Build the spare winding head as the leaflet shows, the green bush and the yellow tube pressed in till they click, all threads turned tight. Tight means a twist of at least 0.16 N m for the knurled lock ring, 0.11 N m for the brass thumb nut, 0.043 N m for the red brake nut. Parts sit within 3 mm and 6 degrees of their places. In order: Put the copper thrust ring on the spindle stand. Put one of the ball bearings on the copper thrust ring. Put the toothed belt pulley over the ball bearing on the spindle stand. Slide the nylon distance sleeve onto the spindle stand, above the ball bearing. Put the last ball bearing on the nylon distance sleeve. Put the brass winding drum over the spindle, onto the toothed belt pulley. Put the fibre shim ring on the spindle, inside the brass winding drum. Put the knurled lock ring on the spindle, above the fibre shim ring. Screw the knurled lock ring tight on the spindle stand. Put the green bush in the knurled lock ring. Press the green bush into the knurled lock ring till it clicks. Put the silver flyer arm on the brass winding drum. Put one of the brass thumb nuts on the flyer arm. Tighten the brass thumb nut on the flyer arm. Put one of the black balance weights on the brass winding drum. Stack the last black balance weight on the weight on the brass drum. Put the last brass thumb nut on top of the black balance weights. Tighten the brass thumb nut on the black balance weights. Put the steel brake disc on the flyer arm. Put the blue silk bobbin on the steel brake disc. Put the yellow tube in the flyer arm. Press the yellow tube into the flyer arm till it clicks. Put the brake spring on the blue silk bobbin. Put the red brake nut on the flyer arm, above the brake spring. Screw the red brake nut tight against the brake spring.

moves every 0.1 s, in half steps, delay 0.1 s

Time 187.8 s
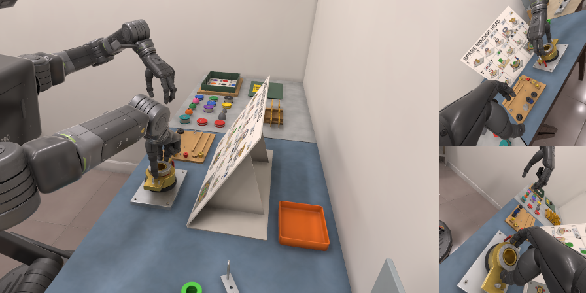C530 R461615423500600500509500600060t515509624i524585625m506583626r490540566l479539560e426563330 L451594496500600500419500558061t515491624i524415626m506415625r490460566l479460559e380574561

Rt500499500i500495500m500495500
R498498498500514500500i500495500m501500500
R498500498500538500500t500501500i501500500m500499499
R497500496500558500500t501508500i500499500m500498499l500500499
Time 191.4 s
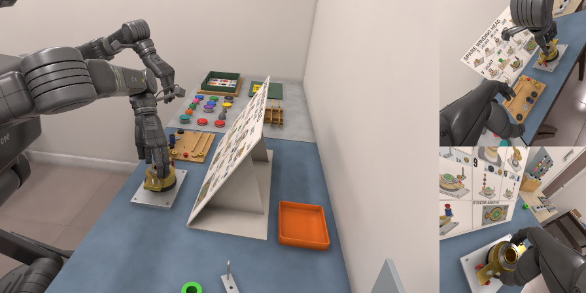C530 R461615423500600500545500411067t515506625i523588625m507588626r490540565l479538558e431542374 L451594496500600500419500558061t515491624i524415626m506415625r490460566l479460559e380573561

R498498498500396500500
R498496500500396500500l500501501
R498496498500396500500
R498498498500396500500e480510404
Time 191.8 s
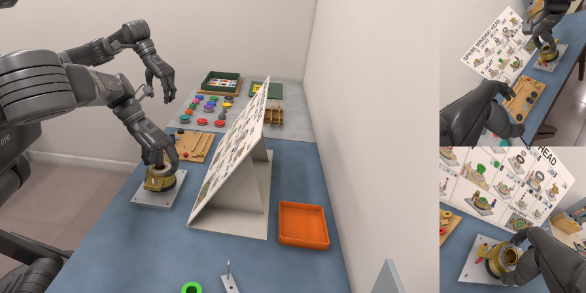C530 R461615423499600500593501464067t515506625i523588625m507588626r490540566l479539559e430540357 L451594496500600500419500558061t515491624i524415626m506415625r490460566l479460559e380573561

R497498496502396500500
R498498498502396500500
R499498496502406500500e477522431
R502498498502416500500
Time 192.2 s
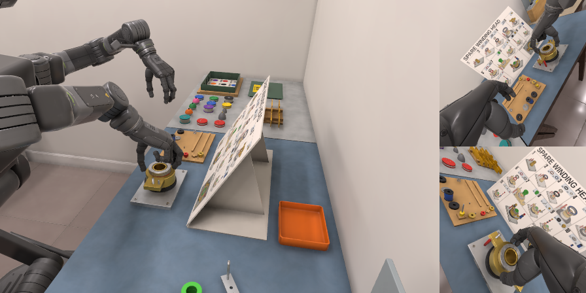C530 R461615423500600499593501538067t515506625i523588625m507588626r490540566l479539559e425544338 L451594496500600500419500558061t515491624i524415626m506415625r490460566l479460559e380573561

R502498498500422500500
R500498498500424500500
R500498498500426500500e506558477
R500498498502428500500e514580485
